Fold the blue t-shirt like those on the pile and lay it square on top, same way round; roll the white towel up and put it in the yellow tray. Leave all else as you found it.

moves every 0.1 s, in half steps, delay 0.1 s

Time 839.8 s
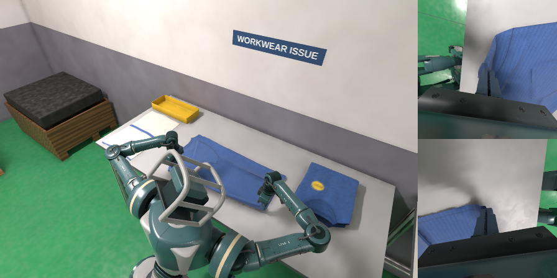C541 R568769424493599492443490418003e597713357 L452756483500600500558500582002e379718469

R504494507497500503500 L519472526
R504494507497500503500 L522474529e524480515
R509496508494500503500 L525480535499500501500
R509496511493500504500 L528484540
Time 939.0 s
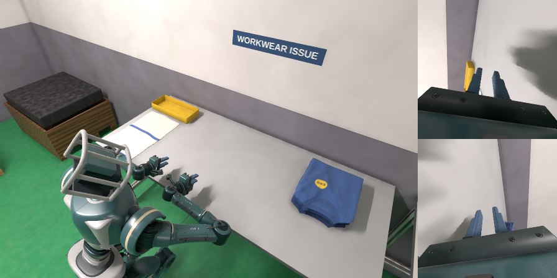C541 R479759469555534576520406528024e509750382 L435761501555534576480594472024e347753506

B494540500
B495539500
B495539499
B495538499
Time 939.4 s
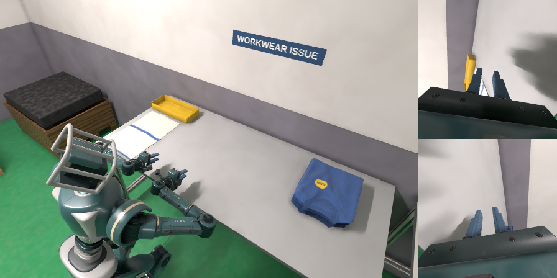C541 R463759477555534576520406528024e493750390 L419761509555534576480594472024e331753514

B495538500
B495537500
B495537500
B495537500
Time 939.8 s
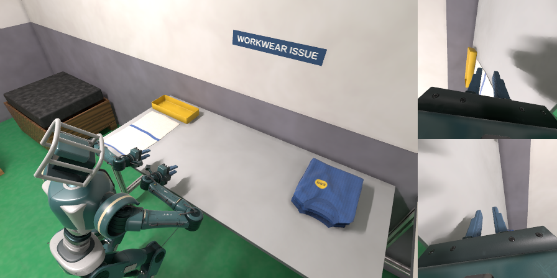C541 R449759485555534576520406528024e478750398 L405761517555534576480594472024e317753522

B495536500
B495535500
B495534500
B496534500
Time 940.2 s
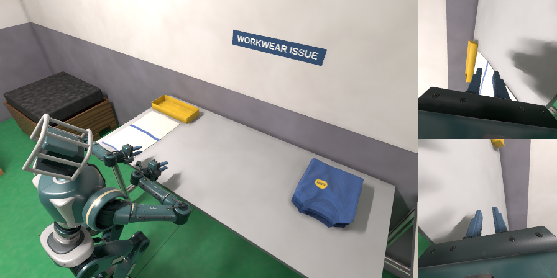C541 R434759493555534576520406528024e464750405 L391761524555534576480594472024e302753530

B496533500
B496532500
B496532500
B496531499
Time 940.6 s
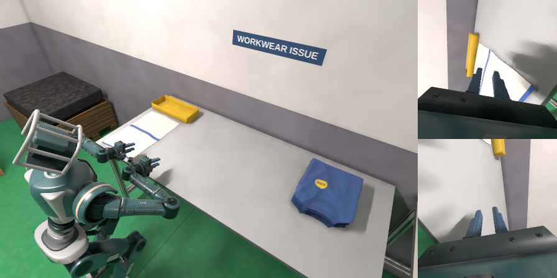C541 R422759500555534576520406528024e451750413 L378761531555534576480594472024e290753537

B496530499
B496529500
B496529500
B496528500
